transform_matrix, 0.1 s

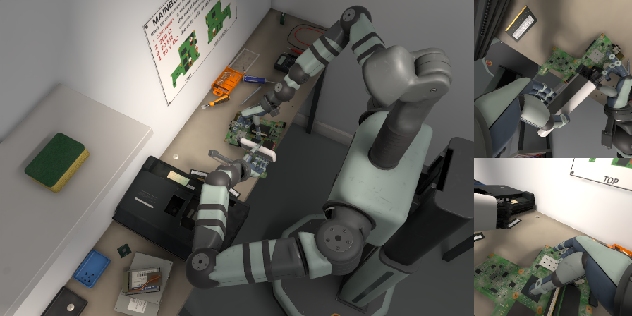R 471 -150 791, -8 58 -81, 99 11 -2, 54, tips 13 -6 105, 13 84 105, 5 37 63, -9 34 56. L 378 -51 883, -9 -99 -8, 20 -10 97, 36, tips 13 -14 105, 17 -63 105, 3 -63 106, -10 -62 102. Base. Camera 130 523 1971, 24 -42 -87, -90 -44 -4
right matrix: -0.076 0.994 -0.081 0.471 0.810 0.109 0.576 -0.150 0.581 -0.022 -0.814 0.791; gripper: 0.054; thumb: 0.013 -0.006 0.105; index: 0.013 0.084 0.105; middle: 0.005 0.037 0.063; ring: -0.009 0.034 0.056
left matrix: 0.975 0.201 -0.092 0.378 -0.073 -0.102 -0.992 -0.051 -0.209 0.974 -0.085 0.883; gripper: 0.036; thumb: 0.013 -0.014 0.105; index: 0.017 -0.063 0.105; middle: 0.003 -0.063 0.106; ring: -0.010 -0.062 0.102
base: 0.000 0.000 0.000

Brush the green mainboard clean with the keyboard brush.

right matrix: -0.076 0.994 -0.081 0.471 0.810 0.109 0.576 -0.150 0.581 -0.022 -0.813 0.792; index: 0.013 0.085 0.105; ring: -0.009 0.033 0.055
left matrix: 0.895 0.435 0.098 0.368 0.150 -0.086 -0.985 -0.039 -0.421 0.896 -0.142 0.869; gripper: 0.021; thumb: 0.013 -0.030 0.101; index: 0.017 -0.053 0.103; middle: 0.004 -0.057 0.104; ring: -0.010 -0.061 0.102
